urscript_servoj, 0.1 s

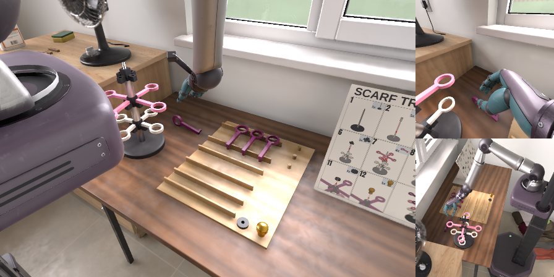R joints -2 77 16 90 -65 -34 53, 527 289 152, -21 55 -81, 88 47 9, 21, tips 15 29 125, 23 65 125, 7 65 126, -10 40 66, -21 39 60. Torso joints 892. Base. Camera 51 -325 563, 55 57 -61, 70 -71 -3
servoj([-0.0323, 1.3391, 0.2793, 1.5672, -1.1375, -0.5917, 0.9271])
rq_move(200)
set_thumb([0.015, 0.029, 0.125])
set_index([0.023, 0.065, 0.125])
set_middle([0.007, 0.065, 0.126])
set_ring([-0.010, 0.040, 0.066])
set_little([-0.021, 0.039, 0.060])
set_torso([0.892])
set_base([0.000, 0.000, 0.0000])

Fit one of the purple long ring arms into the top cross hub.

servoj([-0.1551, 1.4454, 0.2070, 1.5090, -0.5995, -0.5806, 0.7217])
set_thumb([0.015, 0.030, 0.125])
set_little([-0.021, 0.039, 0.059])
set_base([0.000, 0.000, -0.0001])
